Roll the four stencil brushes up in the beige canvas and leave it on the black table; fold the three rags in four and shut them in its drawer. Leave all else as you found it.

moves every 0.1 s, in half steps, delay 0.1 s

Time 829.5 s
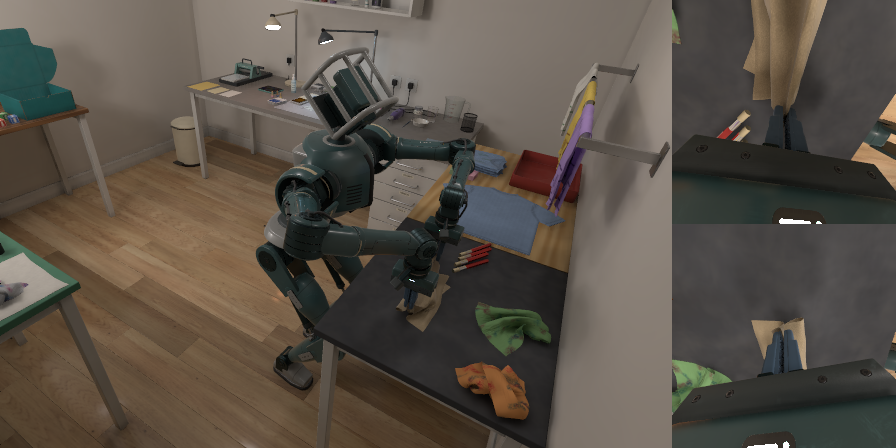C534 R561693443503600503414501550003e492618413 L592693495497600496414500551005e620631568

R464536519e479522492 L465534522
R471524516e484516496 L472524519
R479516512e488516496 L479516515
R488508506 L490508507
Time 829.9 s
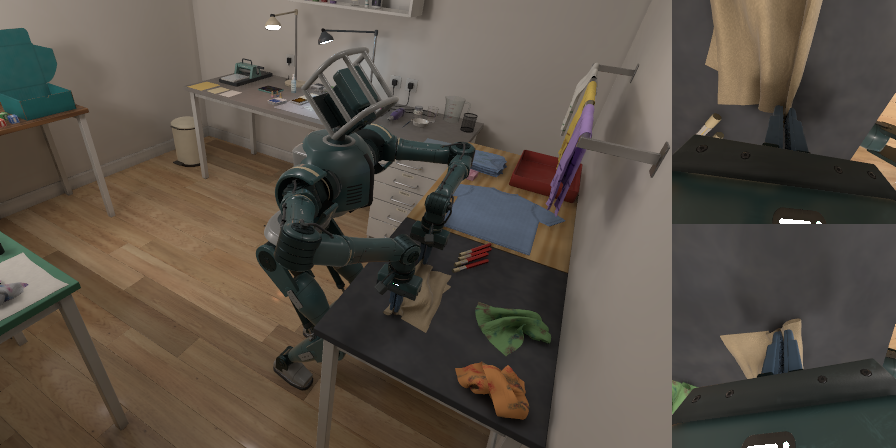C534 R554700447503600504414501550003e489622412 L585699500497600496414500551005e620634568

L496502502
hold
hold
hold
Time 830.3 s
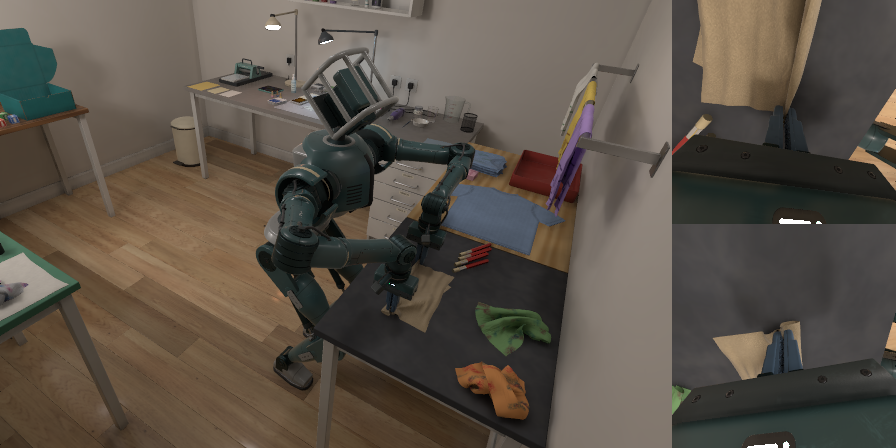C534 R553701448503600504414501550003e489622412 L584700500497600496414500551005e620634568

R498502499502500501515 L503502500500500500513
R498502499503500500523 L501502498500498500521
L500500500
R500496500500500500500 L500496500
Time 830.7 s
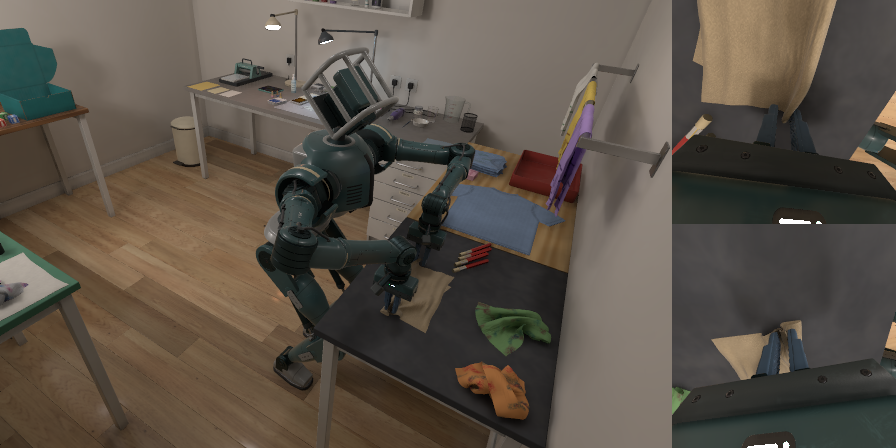C534 R553701448503600505414500550021e488623412 L584700500497600496413500550026e620634568

R502488501 L503488500
R503478500 L505478496
R514470495499500502500 L513470489
R528468488496500502500 L524468483501502498500
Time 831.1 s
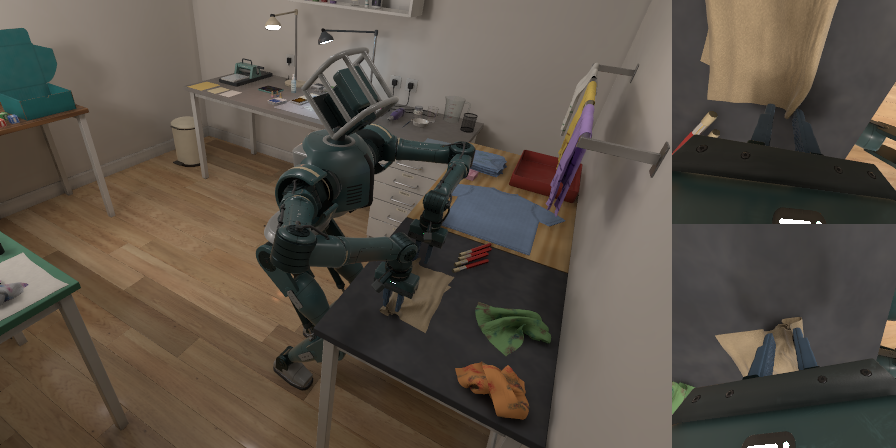C534 R554697447502600504414500551026e488621412 L586696499497600496413500550026e620632568

R546476481496500502500 L539478474504502498500
R556490476496500502500 L550492465505500496500
R561508473496500502500 L555508461
R560522474496500502500 L554522463504500498500e493508475
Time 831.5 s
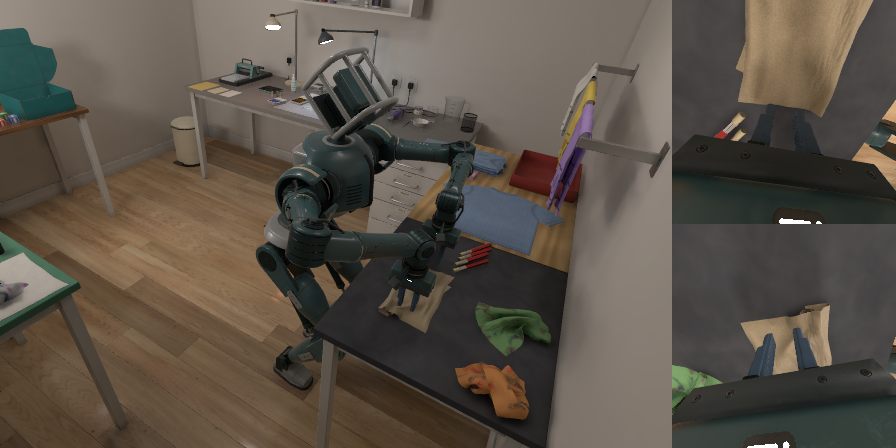C534 R567695441500600501414500551026e499619413 L598695491499600499414500551026e619632564

R550534479 L544534470e493512475
R533538485 L531538478
R519534491 L517534487
R507524497 L508524496
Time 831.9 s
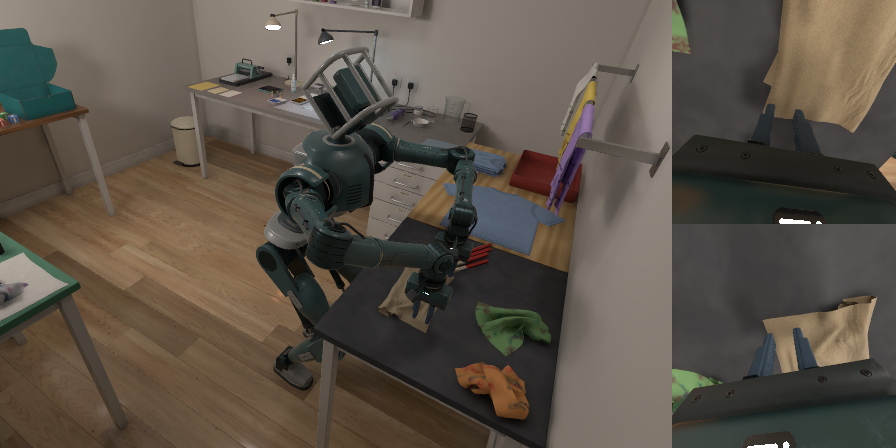C534 R574702439500600500414499550026e507622415 L603701487499600500414499551026e617635560

R501516498 L503514500
R500508500 L500508500
R500504500
L500502500
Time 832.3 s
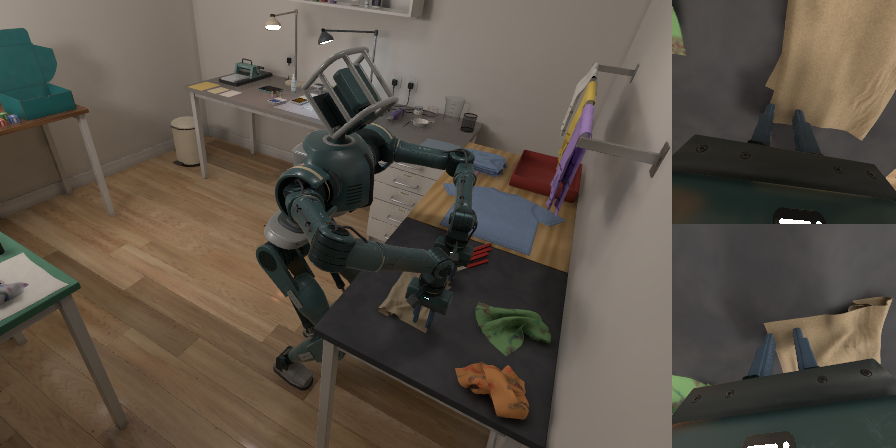C534 R574704439500600500414500550026e508623415 L604704487500600500414500551026e617636560

hold
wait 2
R500502500 L500502500
R500504500 L500504500
R500506500 L500506500
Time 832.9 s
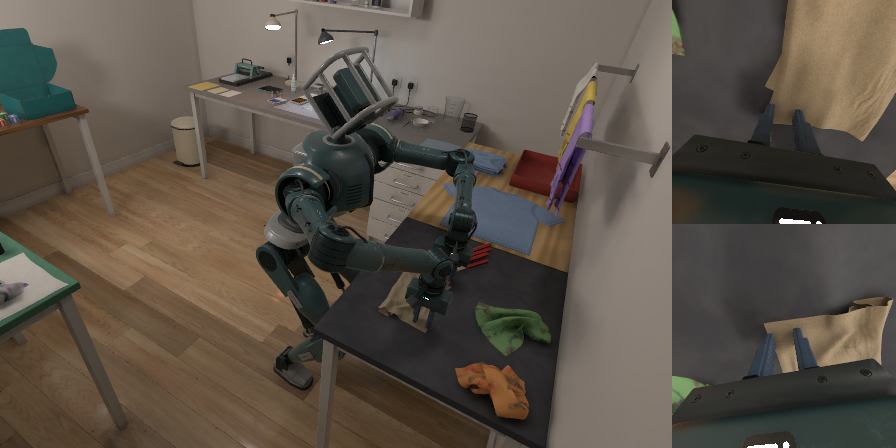C534 R574705439500600500414500550026e508623415 L604704487500600500414500551026e617637560

R500506500 L500506500
R500508500
R500508500500500500496 L500506500500500500496
hold
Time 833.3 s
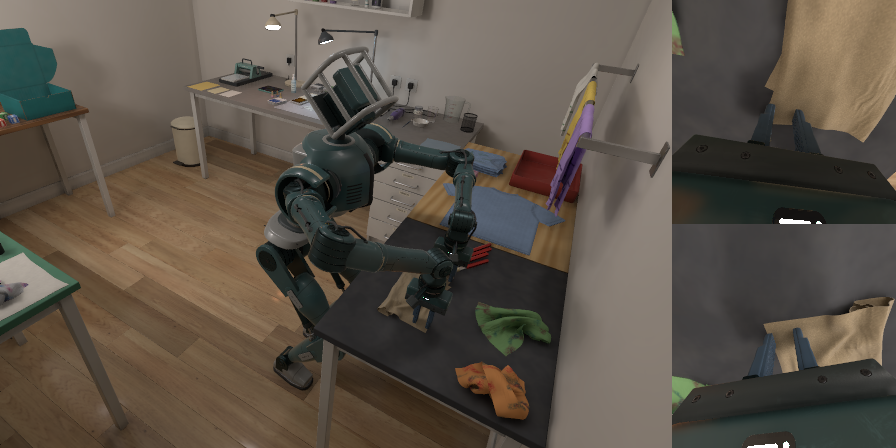C534 R574705439500600500414500550026e508623415 L604704487500600500414500551023e617637560

R497506500500500500492 L499508502500500500494
R496506502 L496506502
R496506502500500500495 L496506502502500501496
R493506503 L496506502
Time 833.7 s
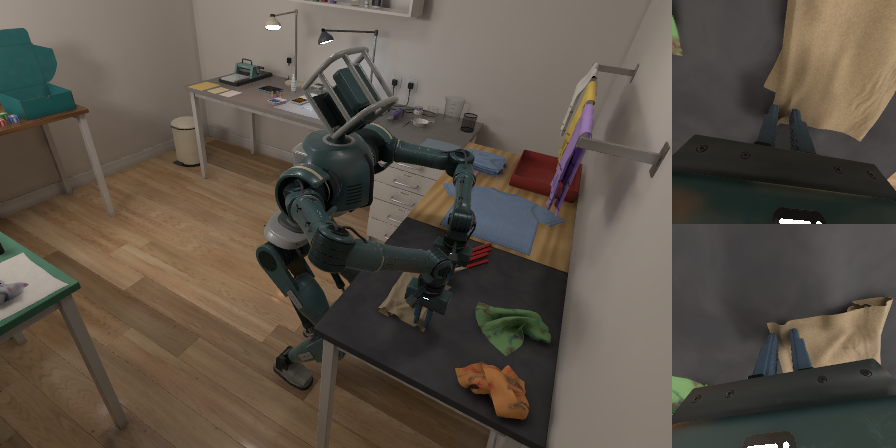C534 R573705439500600500414500550013e508623414 L603704487500600500414500551014e618637560

R494506501500500500497 L496506505500500500496
R494506501 L495506504
R496506502502500501497 L495506504500500500497
R493506503 L495506504502500501500
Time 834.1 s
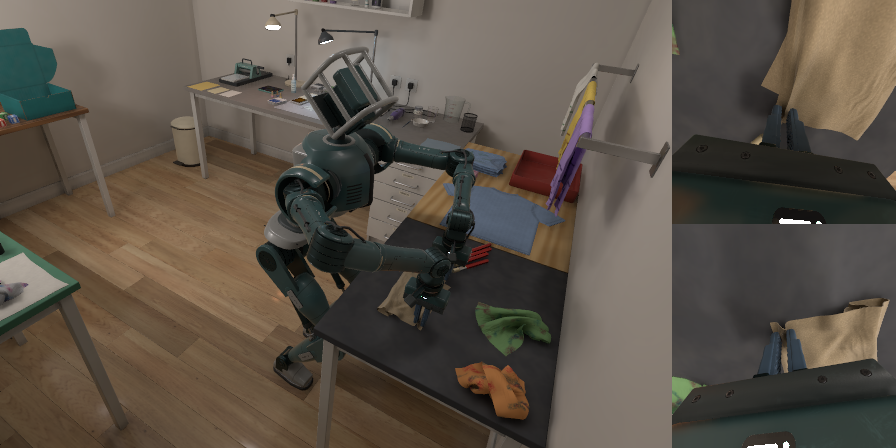C534 R573705440500600500414500550004e507623414 L602704488500600499414500551004e618637560

R493506503500500500495 L496506505502500501495
hold
R496506502 L498506503
L498506503
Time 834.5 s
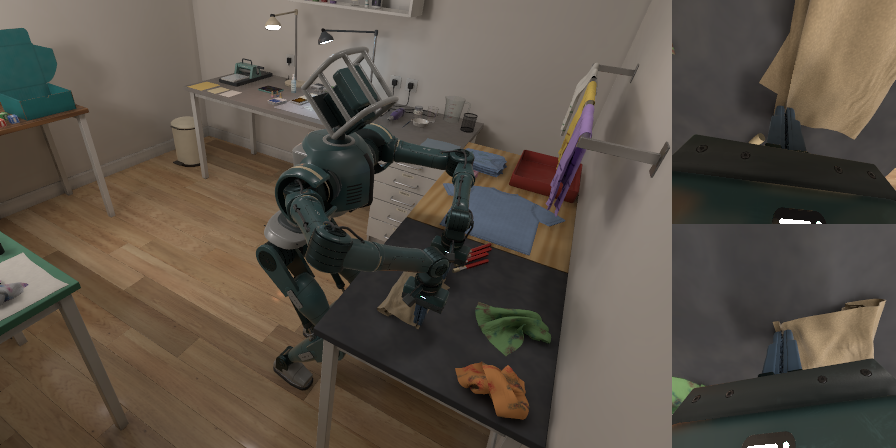C534 R572705440500600500413500550002e506623414 L601704488500600499414500551002e618637561

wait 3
R497508500
hold
hold
R496488499501500498500 L498486503498498499500
R493466500501502496500 L496464502495498496500
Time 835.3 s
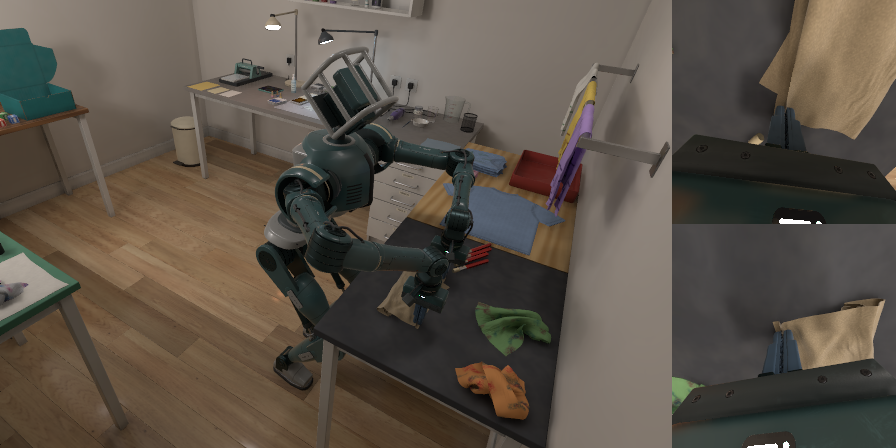C534 R571704440501600500413500550002e505623414 L601703489500600499414500550002e618636561

R494440498499502492500 L494442501495500494500
R496426499497500490500 L497428500493500493500
R500422497497500490500 L503422500491500491500
R502422497495500489500 L504422498493500490500
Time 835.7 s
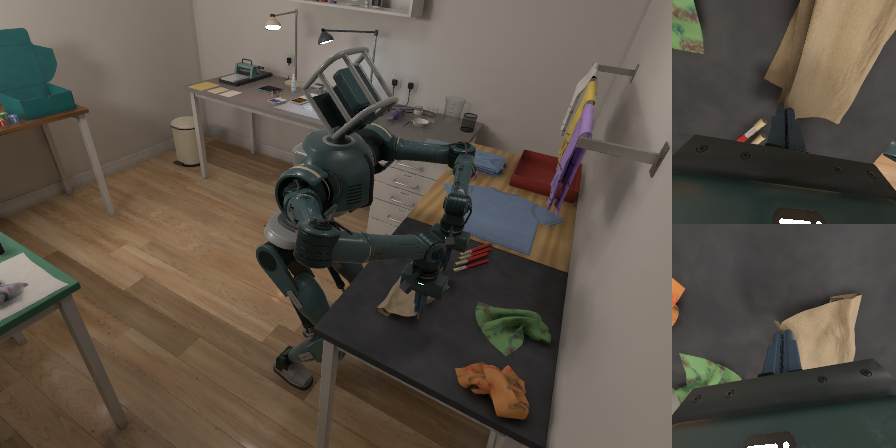C534 R571689440508600499414507551002e498618413 L600688488505600493414508550002e618629564

R509424494494500488500 L508424496494500488500e494452505
R513424492492500487500e483470507 L513426492494500488500e492450504
R517424490492500487500 L519426491494500488500
R519424487491500489500 L521424488494500488500
